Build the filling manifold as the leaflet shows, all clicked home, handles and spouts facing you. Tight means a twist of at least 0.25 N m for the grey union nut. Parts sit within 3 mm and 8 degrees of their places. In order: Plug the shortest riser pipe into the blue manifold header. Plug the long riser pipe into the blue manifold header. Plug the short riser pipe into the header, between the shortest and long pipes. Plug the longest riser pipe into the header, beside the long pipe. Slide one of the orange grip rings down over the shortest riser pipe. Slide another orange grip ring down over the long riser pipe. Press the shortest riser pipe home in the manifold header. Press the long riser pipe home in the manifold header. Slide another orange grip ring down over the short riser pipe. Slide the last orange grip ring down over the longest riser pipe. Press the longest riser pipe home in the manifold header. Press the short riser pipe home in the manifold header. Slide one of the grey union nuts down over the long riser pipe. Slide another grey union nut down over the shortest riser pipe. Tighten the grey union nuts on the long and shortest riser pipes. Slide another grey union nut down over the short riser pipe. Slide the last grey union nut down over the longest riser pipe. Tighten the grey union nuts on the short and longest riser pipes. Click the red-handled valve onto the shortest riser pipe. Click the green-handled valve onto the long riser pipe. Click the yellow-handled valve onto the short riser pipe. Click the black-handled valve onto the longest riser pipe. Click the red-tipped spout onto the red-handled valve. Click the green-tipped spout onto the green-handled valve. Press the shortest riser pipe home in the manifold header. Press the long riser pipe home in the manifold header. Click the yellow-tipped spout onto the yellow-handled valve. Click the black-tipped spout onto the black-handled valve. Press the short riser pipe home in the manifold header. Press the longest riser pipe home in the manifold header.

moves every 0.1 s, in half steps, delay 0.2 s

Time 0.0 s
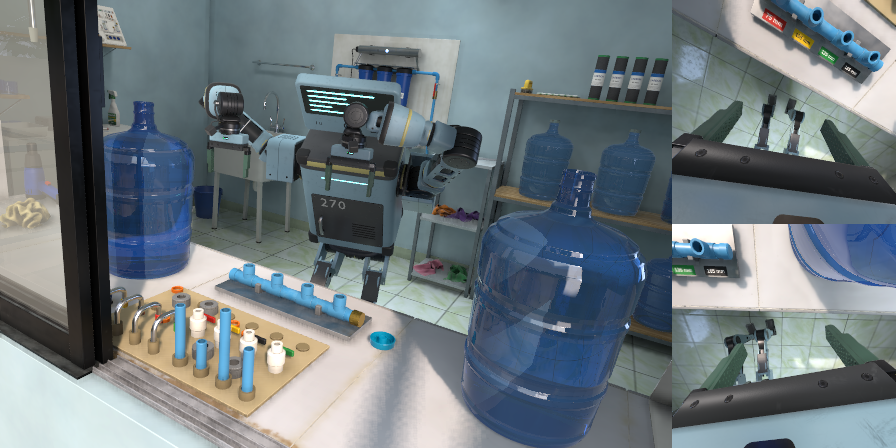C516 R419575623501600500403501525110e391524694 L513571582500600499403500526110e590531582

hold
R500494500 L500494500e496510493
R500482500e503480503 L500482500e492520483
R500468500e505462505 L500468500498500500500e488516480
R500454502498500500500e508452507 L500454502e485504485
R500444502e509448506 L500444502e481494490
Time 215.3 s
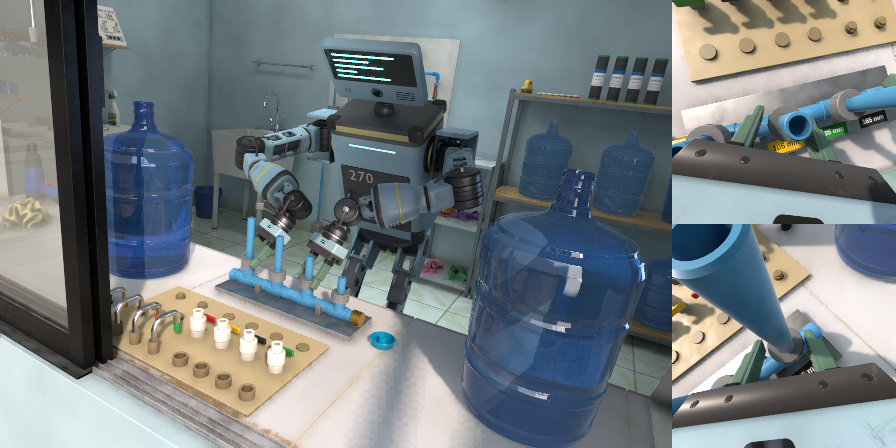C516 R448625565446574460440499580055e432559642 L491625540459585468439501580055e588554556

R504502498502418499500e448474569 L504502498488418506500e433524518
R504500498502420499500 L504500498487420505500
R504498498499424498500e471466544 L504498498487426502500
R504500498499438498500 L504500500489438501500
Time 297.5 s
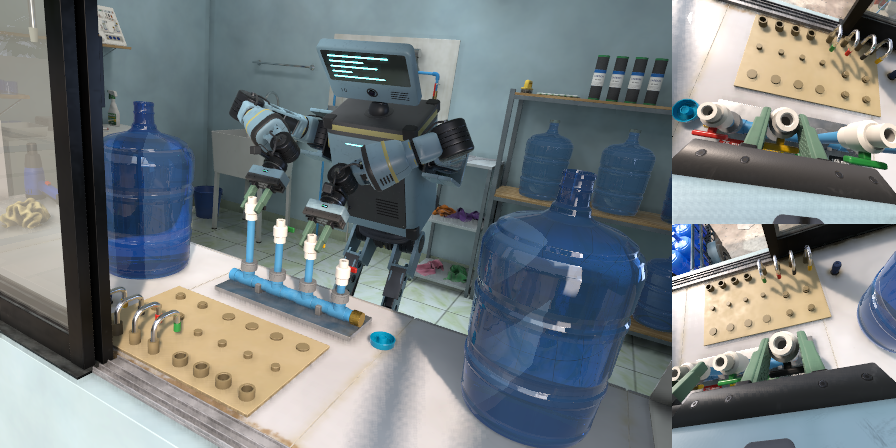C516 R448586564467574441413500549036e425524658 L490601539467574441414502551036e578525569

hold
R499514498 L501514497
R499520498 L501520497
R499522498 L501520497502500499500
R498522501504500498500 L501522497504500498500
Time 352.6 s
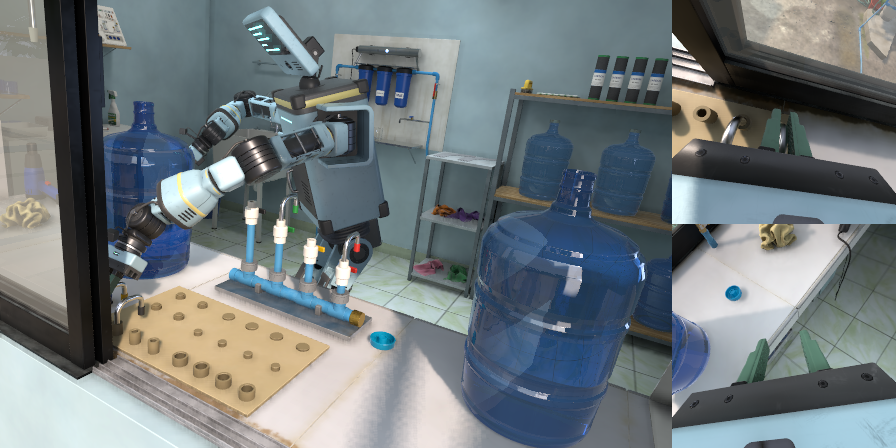C516 R351593694436574478468500595044e403528777 L373627495467574442413499549011e456544533

R508406475 L502414535500514500500e535448477
R508406475 L503414548500520500500e541448477
R508404475 L502412556500524500500e542450480
R508404475 L502412561500526500500e541454484
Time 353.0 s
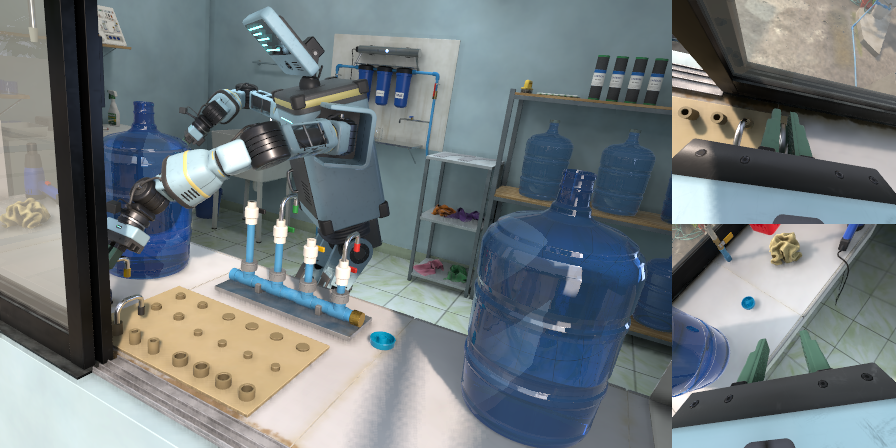C516 R353573689436574479468500595044e402519776 L373611499463574444416500554011e463534528

R507410477 L503414563500526500500e539458487
R506418479 L503410563500526500500e536460490
R504442484 L504412562501526498500e533462493
R502464490 L504414562501526498500e527468496
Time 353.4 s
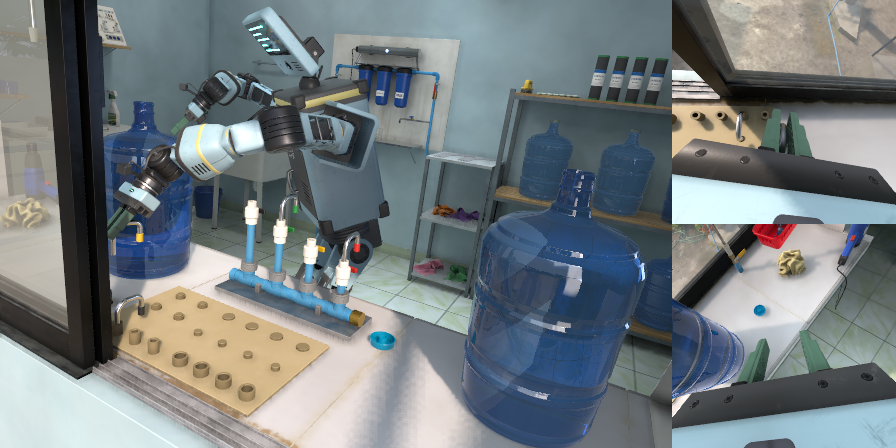C516 R355552683436574479468500595044e402509772 L374591512453574451428500569011e472523524

R500480496 L501410563500526500500e527468497
L504414562500526500500e523464500
R500500500 L503412563502526501500
L504414562500524500500
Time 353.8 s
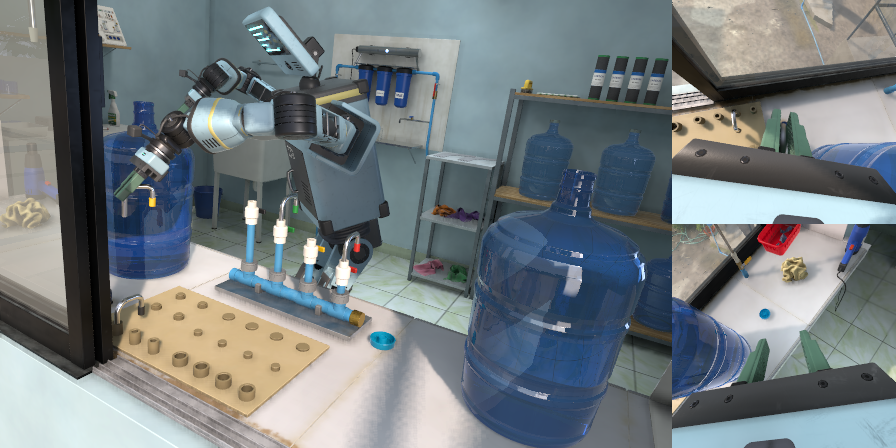C516 R355543681436574479468500595044e402505769 L376571526445574461443500582011e478516523

L504414557500524500500
L504422555500524500500
L503442542500518500500
L501464526500510500500e502480507
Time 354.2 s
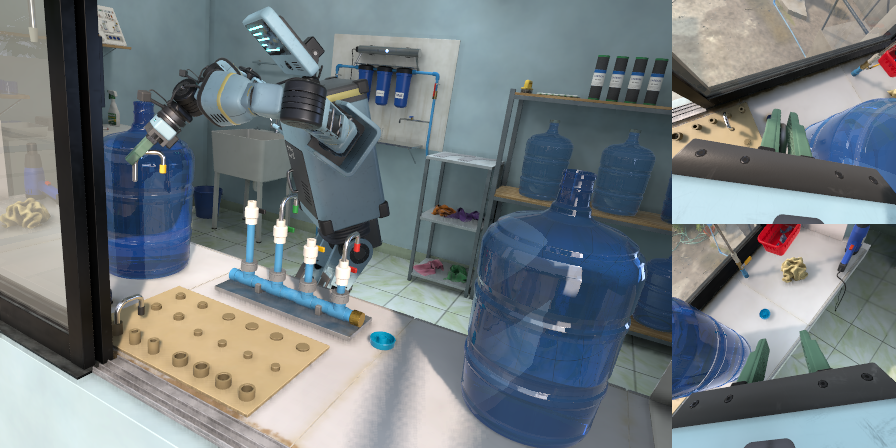C516 R355543681436574479468500595044e402504769 L377552540439574473459500591011e482509524

L500484511
hold
hold
hold
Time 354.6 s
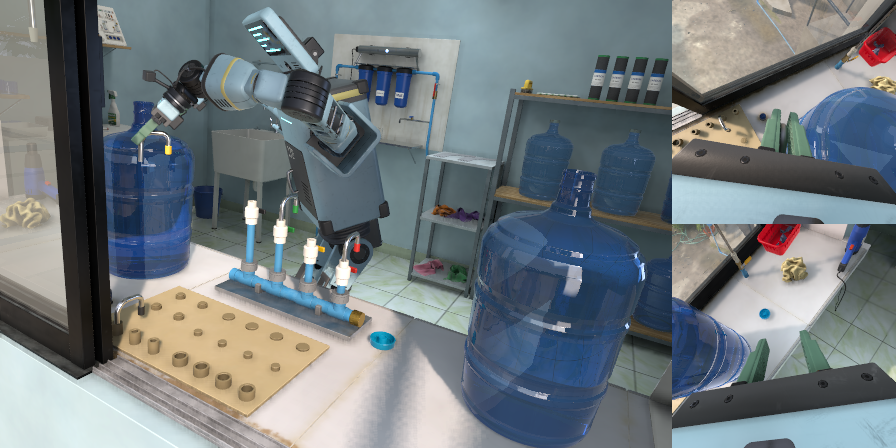C516 R355543681436574479468500595044e402505769 L377543546437574478468501595011e483505525

L500500500
hold
B498502503
B492506510
B483512520
R507496499500500500500 B474519530
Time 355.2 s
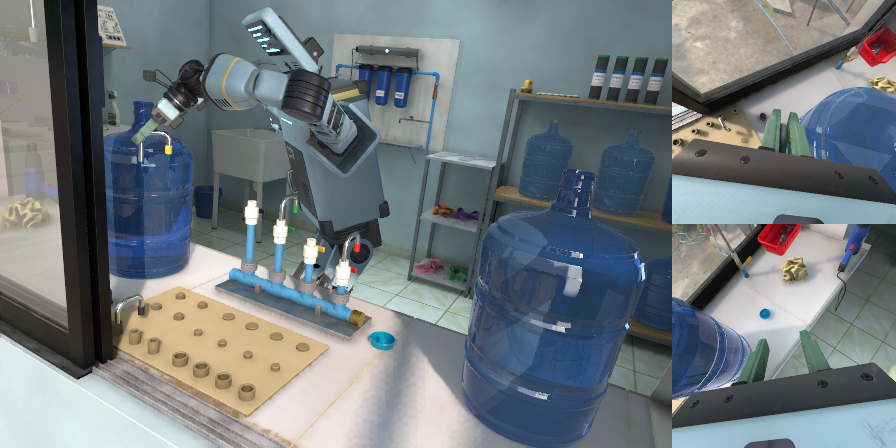C516 R355543681436574478468500595044e402505769 L378543546437574478468500595011e484505525

B467524539
L505498498502502501500 B461527546
B457530550
R502500501 L502498501500500500500 B456531552
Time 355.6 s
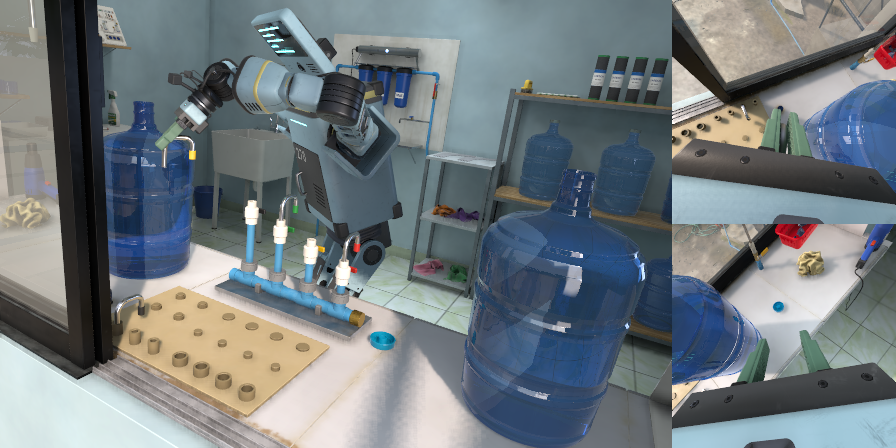C516 R366543665439574473460500592044e406505757 L401543532439574472459500591011e508505521

B456531553
B458529550
B461527547
L498500503 B466523540
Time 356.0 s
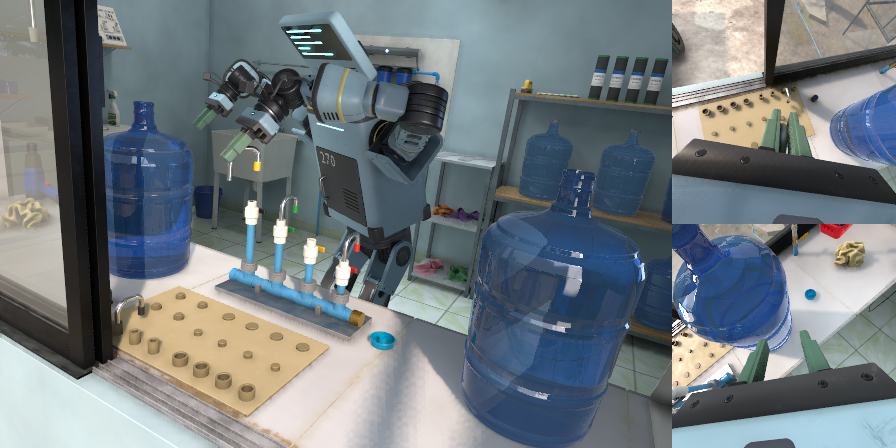C516 R391543639444574464446500584044e415505736 L446543513443574464446500584011e553505519

B474519531
B482513522
B491507511
B499503505
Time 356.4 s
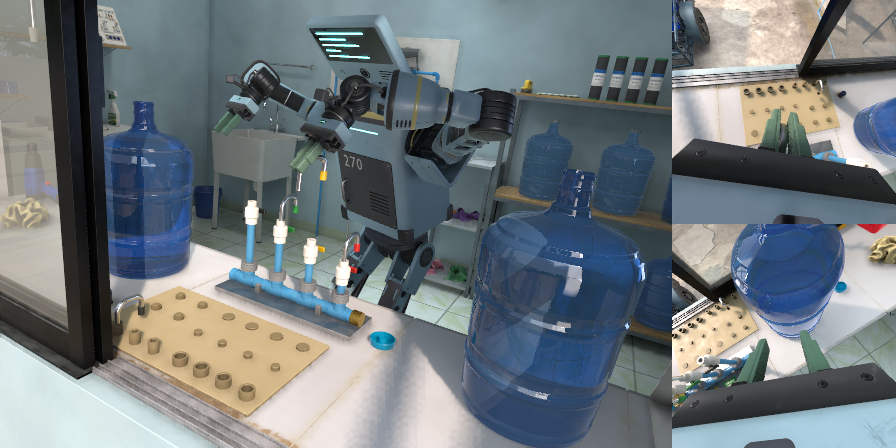C516 R414543622449574457436500577044e424505720 L484543504448574457436500577011e589505523

B507506508
B512512516
B517519524
B522525532
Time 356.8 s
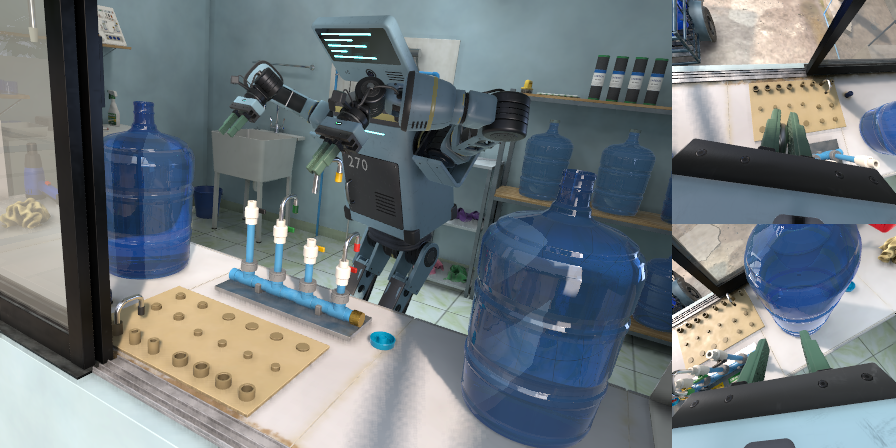C516 R417543617450574455433500574044e425505716 L490543502450574455433500575011e596505523

B525530538
B528533541
B529535543
B530535545
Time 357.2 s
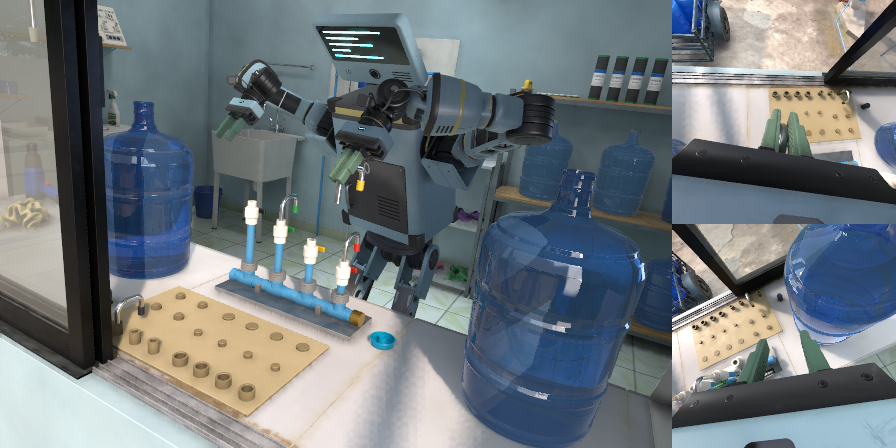C516 R421543590455574451426500568044e420505690 L505543482454574451427500568011e608505514

B529534543
B527532541
B524528536
B520523530
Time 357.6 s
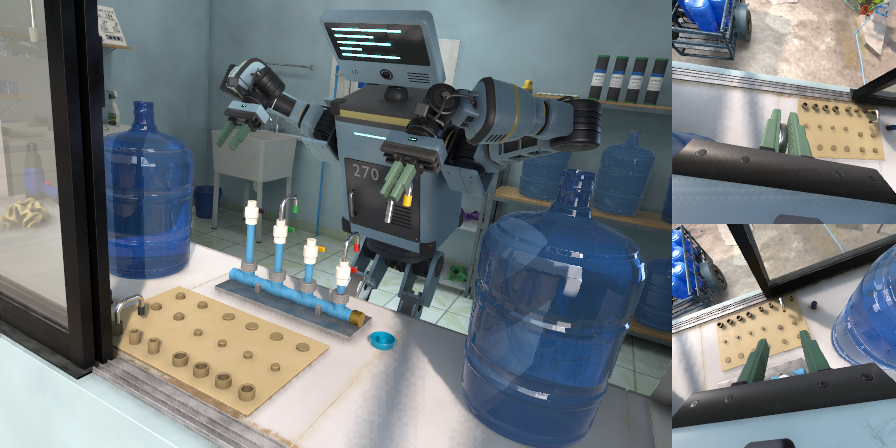C516 R432543553462574445418500557044e418505651 L530543457461574445418500558011e628505503

B515517522
B510511514
B504504506
hold
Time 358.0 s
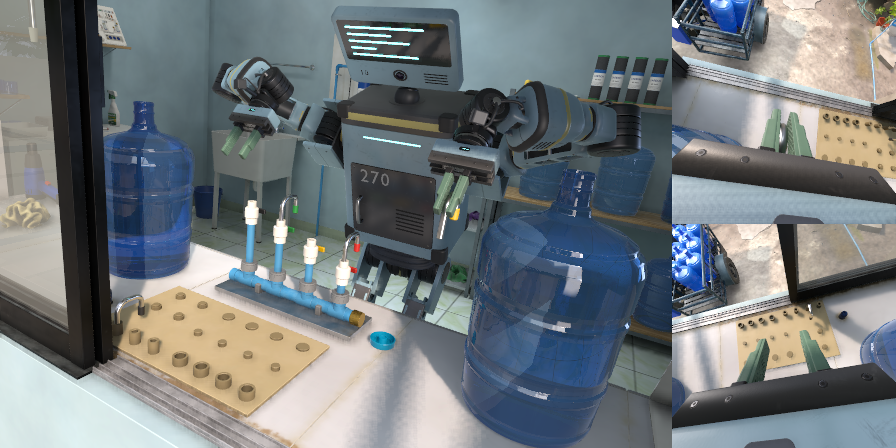C516 R443543527467574442413500549044e419505625 L550543441467574442413500550011e642505497

hold
hold
hold
hold
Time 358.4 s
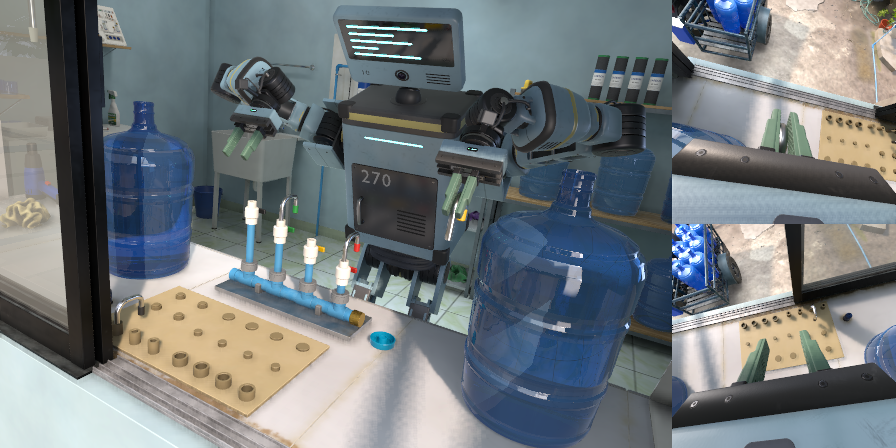C516 R444543526468574441413500548044e419505622 L551543441467574441413500549011e644505497

hold
hold
R491512496500500500492
R478528487
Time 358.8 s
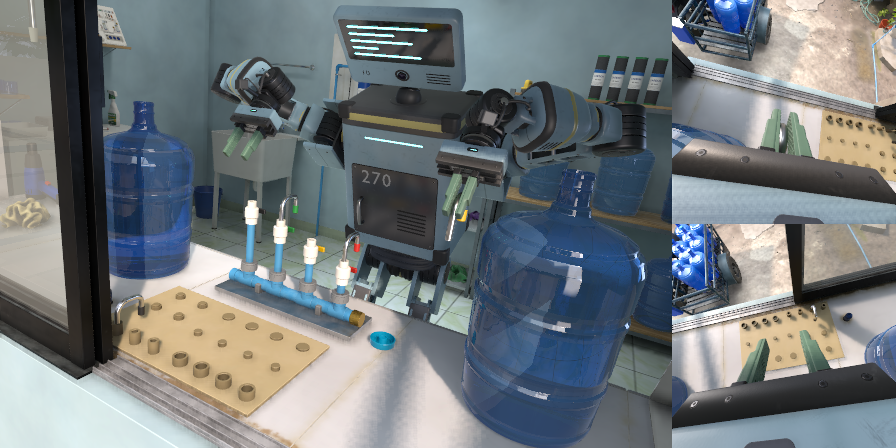C516 R444543525468574441412500548044e419505622 L552543441467574441413500549011e644505497

R461548475
R448564468
R440576465
R437578464e494530487
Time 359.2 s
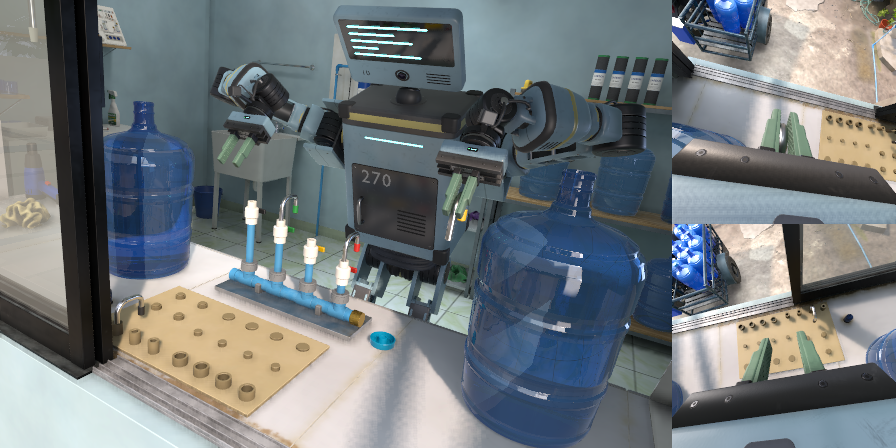C516 R440549522468574442412500548036e418508621 L552543441467574441413500549011e644505497

R437578462
R438578461
R437582462
R437578462
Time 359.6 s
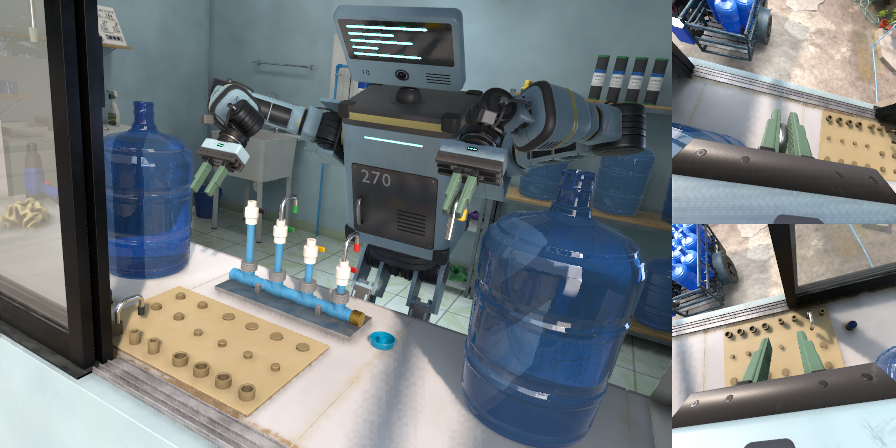C516 R426566514468574442412500548036e416516618 L552543441467574441413500549011e644505497

R437580462e502530463
R438580461e505528460
R437578462e506536454
R437578462e510536453
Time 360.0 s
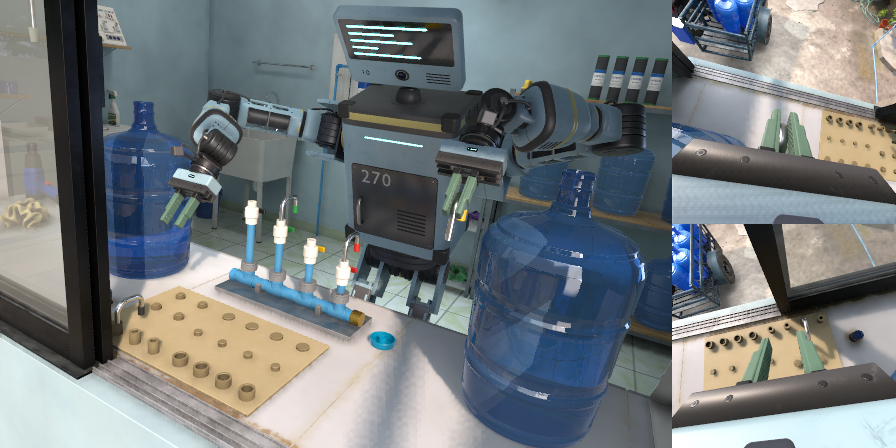C516 R412584506468575442412500548036e416523611 L552543441467574441413500549011e644505497

R438580461499502498500
R442576464
R454572471
R467562478
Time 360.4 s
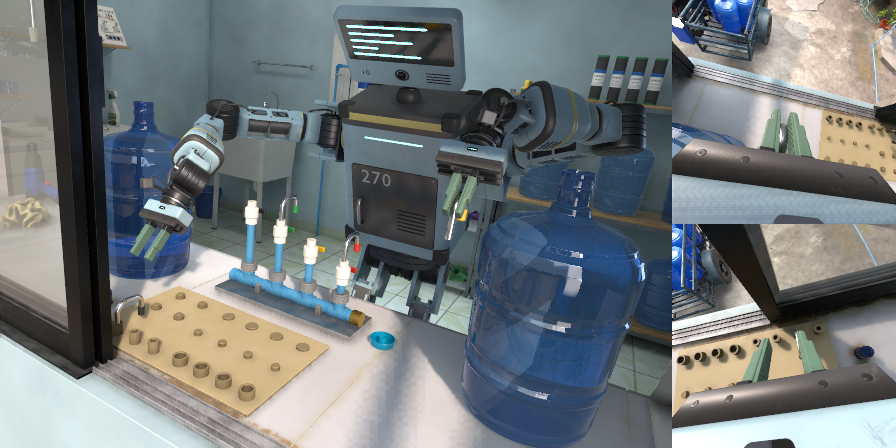C516 R398602498468575442413500549036e418531601 L552543441467574441413500549011e644505497

R483540488
R494524496
R499510498
hold
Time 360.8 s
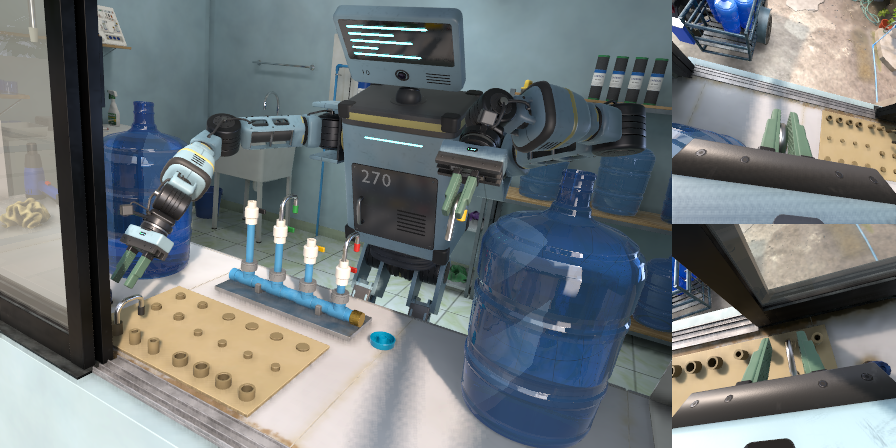C516 R390616493468575442413500549036e422540593 L552543441467574441413500549011e644505497

hold
hold
hold
R496508493
R493522486500498500500e513510476
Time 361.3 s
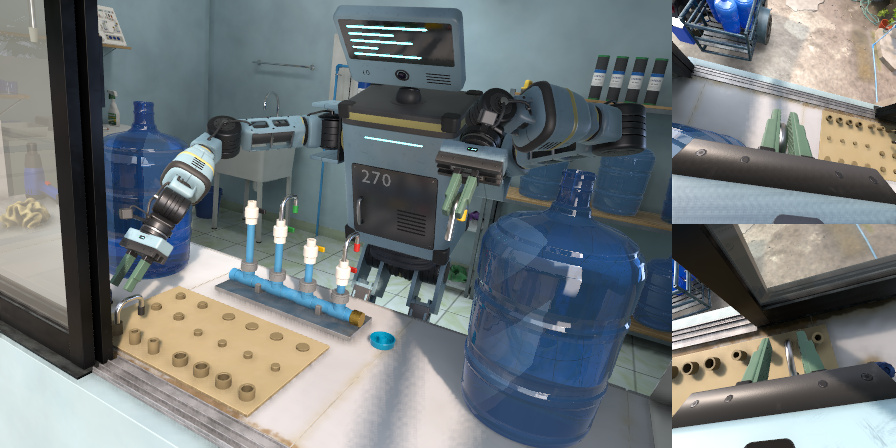C516 R390617493468574442413500549036e422541592 L552543441467574441413500549011e644505497

R490536480
R489542479501498502500
R493544486
R496542496
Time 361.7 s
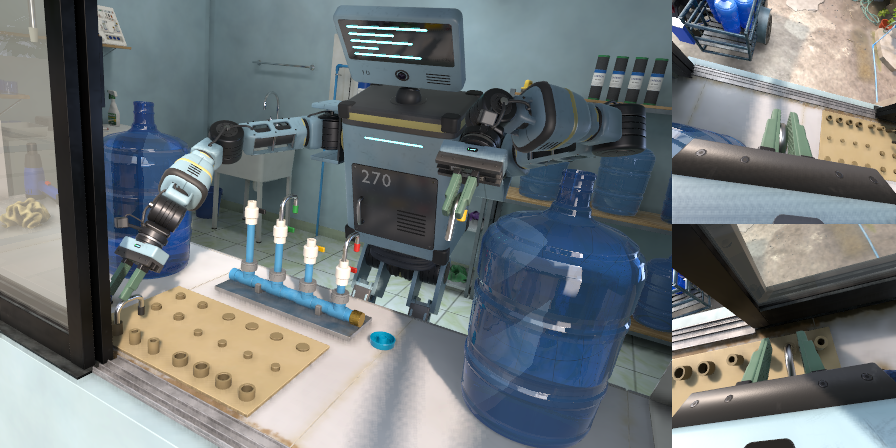C516 R388623490468574441412500548036e425544588 L552543441467574441413500549011e644505497

R498534501
R500522500
R499510498
hold
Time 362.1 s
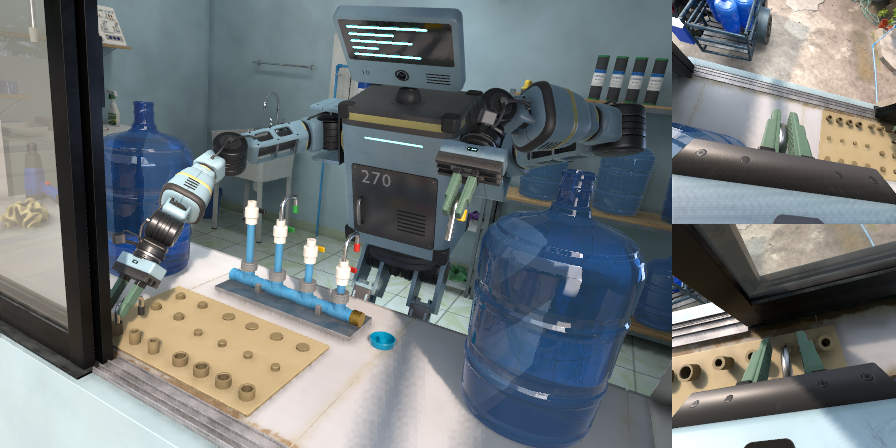C516 R387631488468574441412500548036e429551584 L552543441467574441413500549011e644505497

R500500500
R501500502500500500464
hold
R500500500
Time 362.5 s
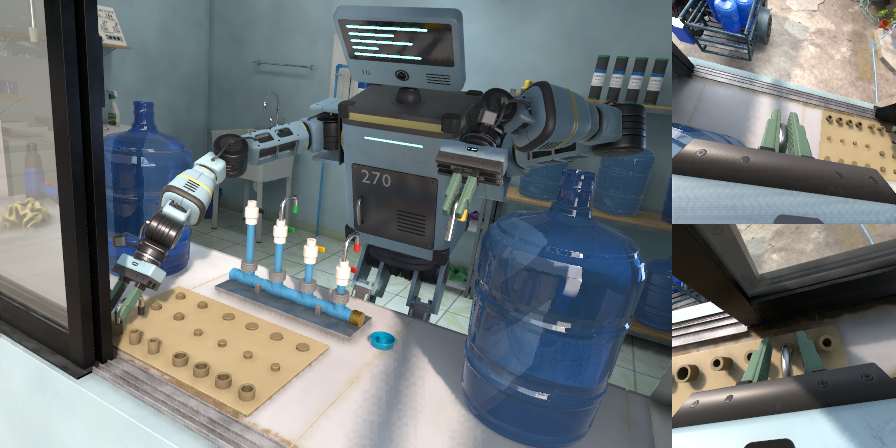C516 R388632488468574441412500548036e429552583 L552543441467574441413500549011e644505497

hold
hold
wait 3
R500490500 L486506507
R500480500 L468512516
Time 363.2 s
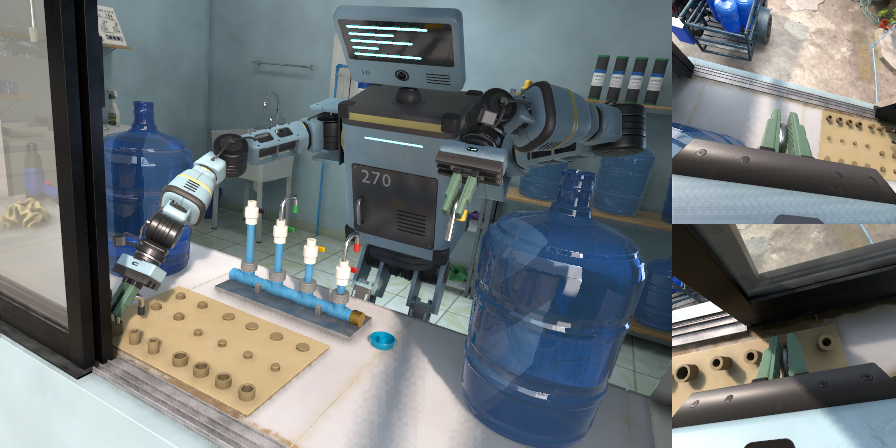C516 R388632488468574441412499548011e429552583 L552543441467574441413500549011e644505496

R500464500 L445520529
R502448499e484460512 L427528538
R506432499e480448519 L419534543
R514424502e478446524 L422532541e425484484
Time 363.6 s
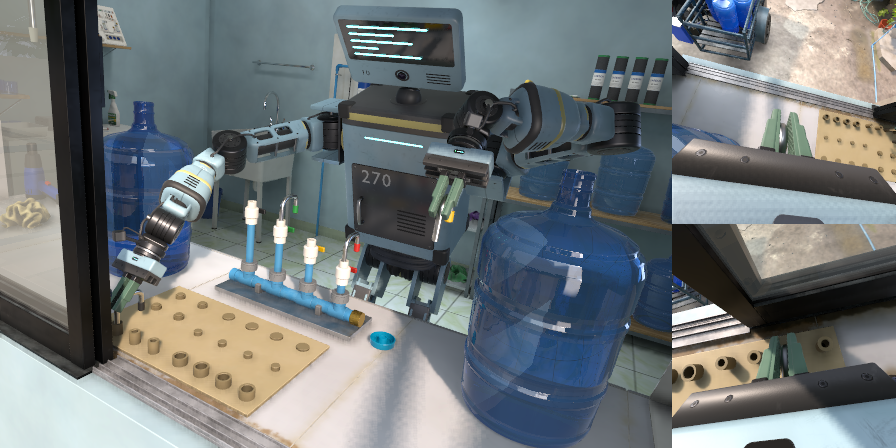C516 R388627488468574442412499548011e428549585 L545546444467574441413500549011e639504494

R529416504e479442530 L440524532
R543410505e483440529 L461512521500500500500
R552410505500500500500e487444529 L483508511
R555412504e491448527
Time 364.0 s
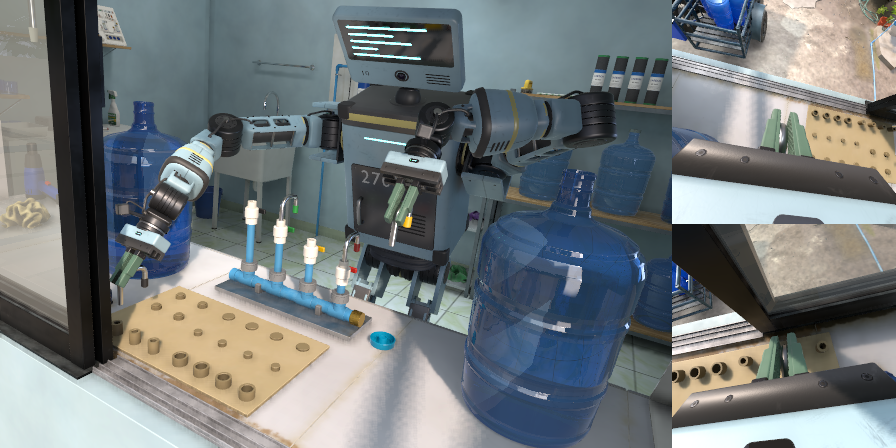C516 R391611488468574441412500548011e423537590 L528552453467574441413500549011e624501491

R556414506e494450523
R556414506e497454517
R555412504e501454515
R556412506e504454512
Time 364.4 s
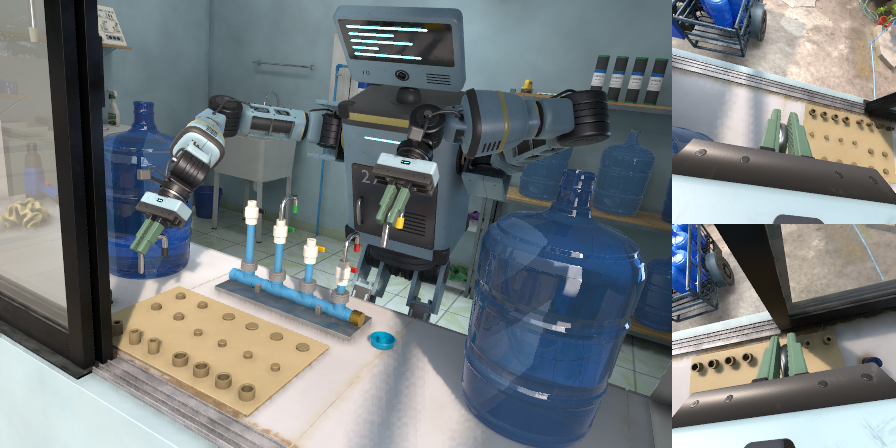C516 R403591490468574441412500548011e421525595 L526554454468574441413500548011e621501490

R556414506e506456508 L500500500
R555412504e509456504
R553416503e512456501
R549424505e512460501
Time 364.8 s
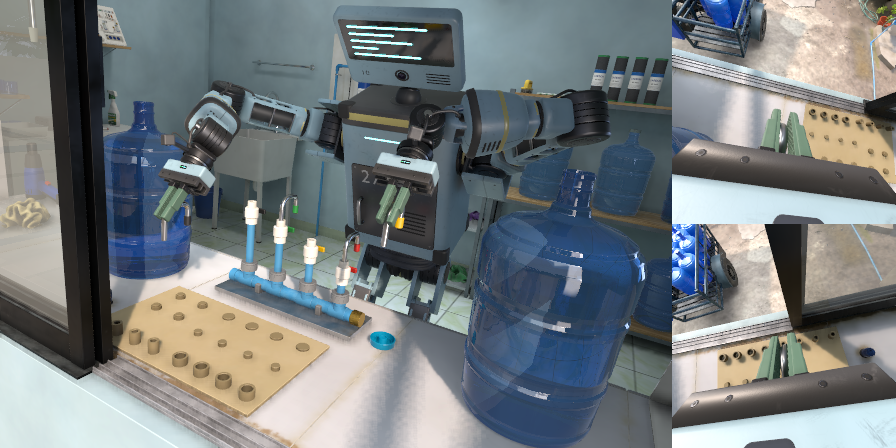C516 R415571491468574441412500548011e421515598 L526553454467574441413500549011e621501491

R538442504
R523464502
R509484500499500498500
hold
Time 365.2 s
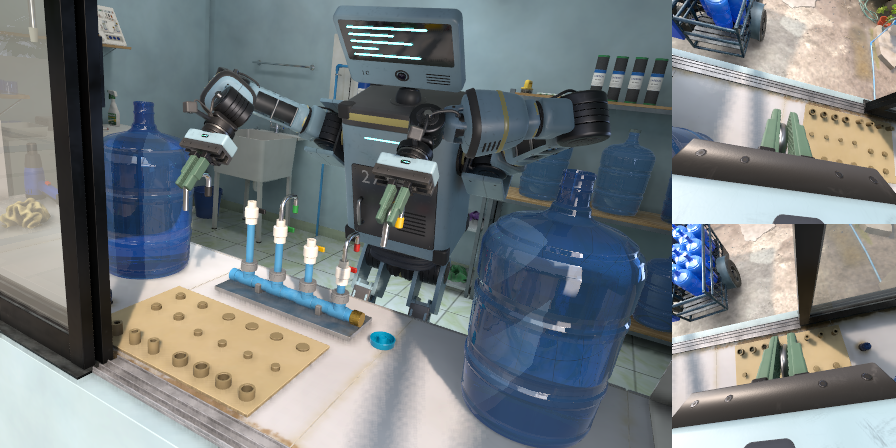C516 R426555492468574441412500548011e424507599 L526553454467574441413500549011e621501490

hold
R500500500
hold
B495497500
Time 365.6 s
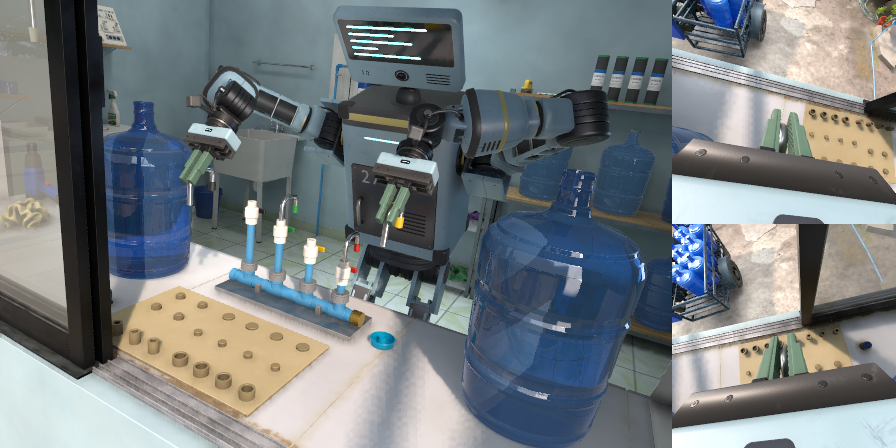C516 R427553492468574441412501548011e424506599 L526553454467574441413500549011e621501490

B487492500
B477487500
B468482499
B461478499
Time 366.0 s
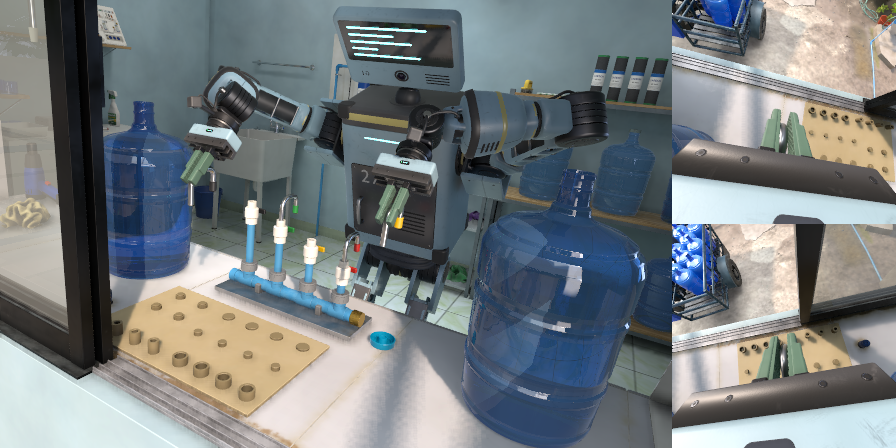C516 R427554495468575441412500548011e424506602 L526554457467574442413500549011e621501493

B454475499
B449472499
B446469499
B444468499
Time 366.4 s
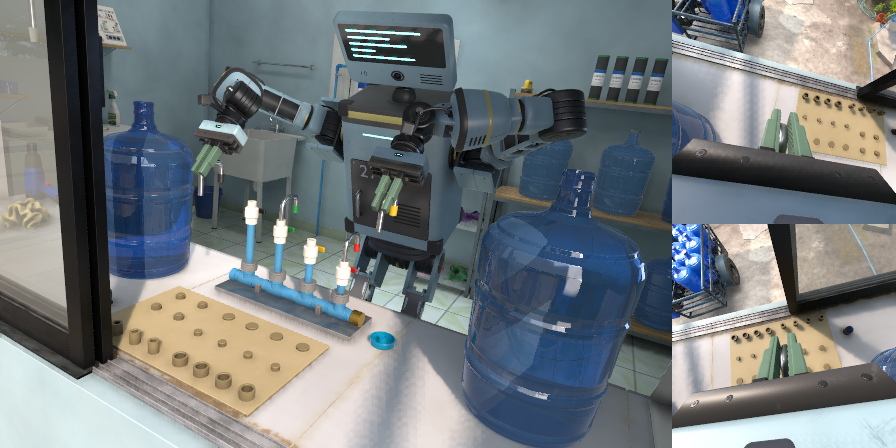C516 R426553517468574441412500548011e424506621 L525553479467574442413500549011e621501512

B443468499
B445469499
B448470500
B452473500
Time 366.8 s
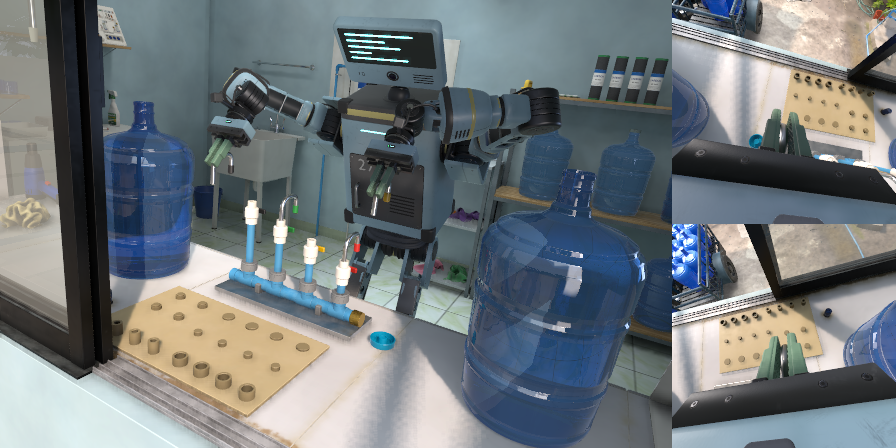C516 R426553547468574441413501548011e423506650 L525553509467574441413500549011e620501541

B457476499
B464480499
B472484500
B481489500
